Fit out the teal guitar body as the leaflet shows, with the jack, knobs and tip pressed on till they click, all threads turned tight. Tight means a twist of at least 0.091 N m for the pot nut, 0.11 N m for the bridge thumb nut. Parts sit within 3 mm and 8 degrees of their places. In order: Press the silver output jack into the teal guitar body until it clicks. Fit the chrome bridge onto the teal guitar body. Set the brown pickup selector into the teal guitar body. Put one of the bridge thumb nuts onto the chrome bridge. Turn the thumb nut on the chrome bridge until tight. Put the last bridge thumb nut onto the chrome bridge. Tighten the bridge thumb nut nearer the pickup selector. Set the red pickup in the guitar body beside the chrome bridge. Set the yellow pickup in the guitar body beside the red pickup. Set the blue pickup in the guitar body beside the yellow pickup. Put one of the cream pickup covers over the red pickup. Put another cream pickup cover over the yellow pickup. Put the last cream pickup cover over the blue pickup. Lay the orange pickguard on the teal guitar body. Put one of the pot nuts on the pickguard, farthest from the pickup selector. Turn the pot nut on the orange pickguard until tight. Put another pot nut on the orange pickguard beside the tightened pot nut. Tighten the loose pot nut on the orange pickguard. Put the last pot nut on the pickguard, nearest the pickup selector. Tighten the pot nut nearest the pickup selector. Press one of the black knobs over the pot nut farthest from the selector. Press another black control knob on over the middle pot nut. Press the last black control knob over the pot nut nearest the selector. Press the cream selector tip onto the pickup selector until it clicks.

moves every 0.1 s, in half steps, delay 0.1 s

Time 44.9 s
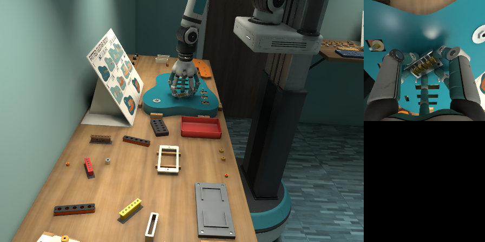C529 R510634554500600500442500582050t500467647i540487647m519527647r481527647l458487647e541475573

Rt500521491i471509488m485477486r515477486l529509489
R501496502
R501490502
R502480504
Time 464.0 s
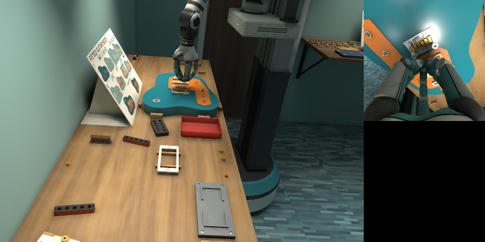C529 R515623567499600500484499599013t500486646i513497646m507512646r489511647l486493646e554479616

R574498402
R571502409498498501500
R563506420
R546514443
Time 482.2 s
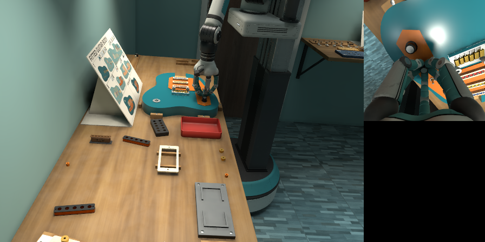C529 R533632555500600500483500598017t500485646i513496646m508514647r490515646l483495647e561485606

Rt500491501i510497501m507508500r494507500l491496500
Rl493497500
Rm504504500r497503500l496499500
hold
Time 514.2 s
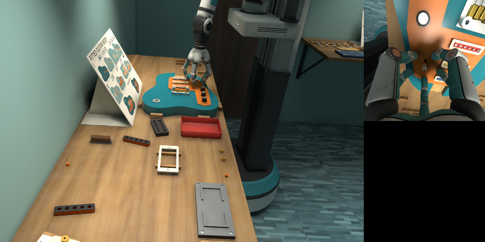C529 R527631592500600500423500564060t500462646i536489646m522531646r478530646l464488646e554474622

R501446502
R500426500
R497416495
R492414489
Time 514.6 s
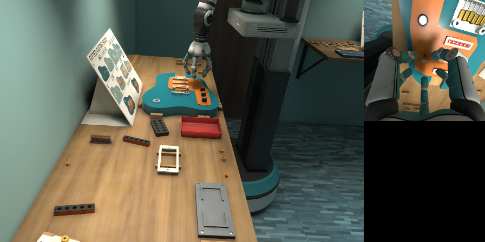C529 R526621592500600500423500564060t500462646i536489646m522531646r478531646l464488646e559468627

R482420476
R472430465
R462448452
R457472442
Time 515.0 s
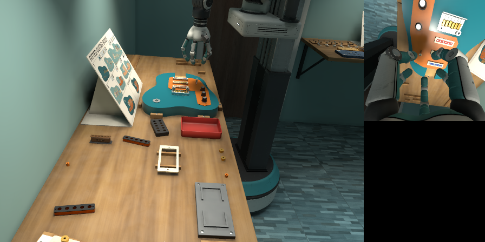C529 R523604587500600500423500564060t500462646i536488646m522531646r478531646l464488646e565461634

R458488443
R466496455
R480498472
R492498490
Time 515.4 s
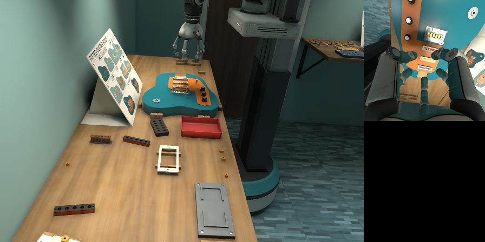C529 R514600575500600500423500564060t500462646i536488646m522531646r478531646l464488646e561465629

hold
hold
hold
hold
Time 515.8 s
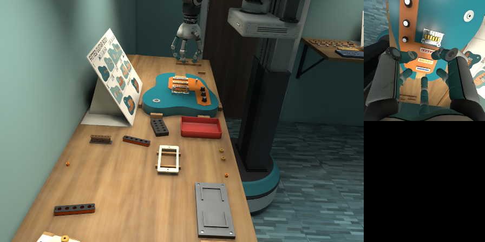C529 R513600573500600500423500564060t500462646i536488646m522531646r478531646l464488646e561466628

hold
hold
hold
hold
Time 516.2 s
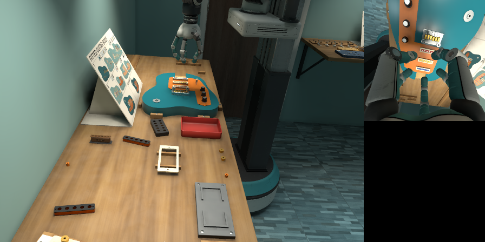C529 R513600573500600500423500564060t500462646i536488646m522531646r478531646l464488646e561466628

hold
hold
hold
hold
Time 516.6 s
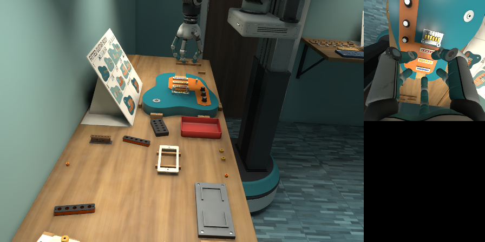C529 R513600573500600500423500564060t500462646i536488646m522531646r478531646l464488646e561466628

done
